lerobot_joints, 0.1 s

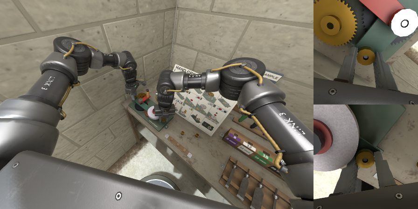R joints 94 -9 -109 82 -70 6 -15, 480 50 68, 0 0 -100, 29 -96 0, 28. L joints 98 23 -126 70 -61 18 -137, 629 293 68, 0 0 -100, -99 10 0, 27. Torso joints 777. Base. Camera 127 17 620, 64 14 -76, 21 -98 0
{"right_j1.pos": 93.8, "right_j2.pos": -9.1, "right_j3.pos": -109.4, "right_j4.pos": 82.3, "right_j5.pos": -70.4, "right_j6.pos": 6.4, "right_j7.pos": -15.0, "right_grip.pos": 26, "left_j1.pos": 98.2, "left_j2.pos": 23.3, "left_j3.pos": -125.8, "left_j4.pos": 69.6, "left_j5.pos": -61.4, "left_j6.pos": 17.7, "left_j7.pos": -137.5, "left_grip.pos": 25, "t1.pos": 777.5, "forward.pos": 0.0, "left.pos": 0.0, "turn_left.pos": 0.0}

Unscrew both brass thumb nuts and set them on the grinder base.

{"right_j1.pos": 96.9, "right_j2.pos": -10.0, "right_j3.pos": -114.7, "right_j4.pos": 83.6, "right_j5.pos": -64.9, "right_j6.pos": 9.7, "right_j7.pos": -37.7, "right_grip.pos": 0, "left_j1.pos": 96.0, "left_j2.pos": 24.2, "left_j3.pos": -120.2, "left_j4.pos": 68.0, "left_j5.pos": -65.8, "left_j6.pos": 14.9, "left_j7.pos": -115.0, "left_grip.pos": 0, "t1.pos": 778.8, "forward.pos": 0.1, "left.pos": 0.0, "turn_left.pos": 0.0}
